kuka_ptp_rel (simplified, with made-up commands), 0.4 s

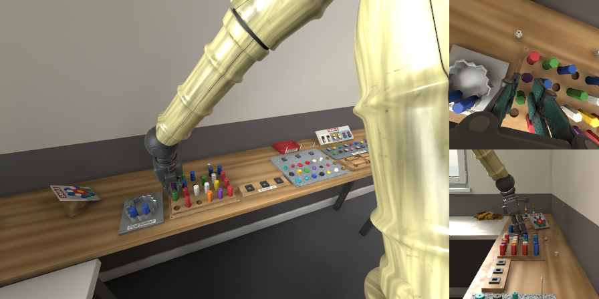R joints 150 2 40 119 -55 -33 68, 621 83 70, 29 5 -95, 18 -98 0, 26. Torso joints 460. Camera 138 -17 511, 83 -16 -53, -19 -98 0

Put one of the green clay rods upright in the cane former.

PTP_REL {A1 -0.05, A2 -0.10, A3 -0.08, A4 0.01, A5 -0.08, A6 0.16, A7 0.08}
GRIP(14.4)
